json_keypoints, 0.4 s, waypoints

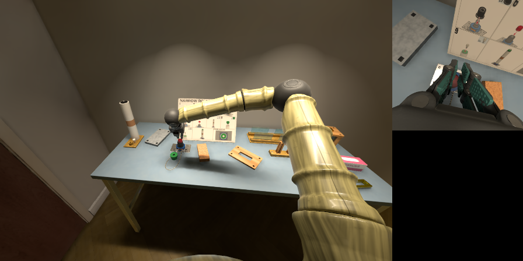R 837 -46 112, 53 -13 -84, -26 -97 -1, 12. Head -11 34. Camera 137 -17 609, 81 -16 -56, -19 -98 0
{"arm": {"points": [772.8, -30.3, 212.6, 841.0, -31.0, 112.5, 832.7, -62.0, 112.2]}, "head": [-0.191, 0.592]}

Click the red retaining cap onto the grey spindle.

{"arm": {"points": [773.6, -29.3, 197.0, 841.0, -30.8, 96.4, 832.6, -61.8, 96.4]}}
